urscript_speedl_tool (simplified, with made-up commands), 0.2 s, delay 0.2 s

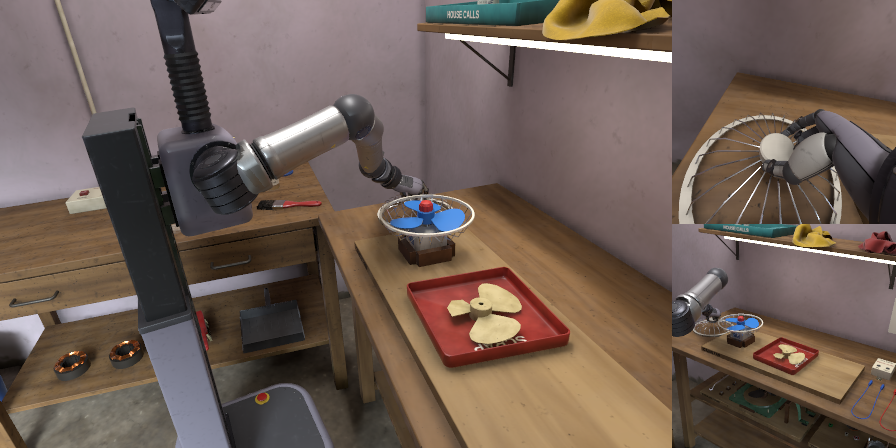R 180 528 1215, 14 83 54, 97 0 -25, 24, tips 12 17 104, 12 69 104, 5 37 53, -8 34 49. Camera 588, -4 44 90, 100 9 0

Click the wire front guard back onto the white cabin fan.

speedl(in_tool([0.085, 0.002, -0.128, -0.04, 0.00, 0.08]), a=5)
rq_move(228)
set_thumb([0.000, 0.000, 0.000])
set_index([0.000, 0.000, 0.000])
set_middle([0.000, 0.000, 0.000])
set_ring([0.000, 0.000, 0.000])
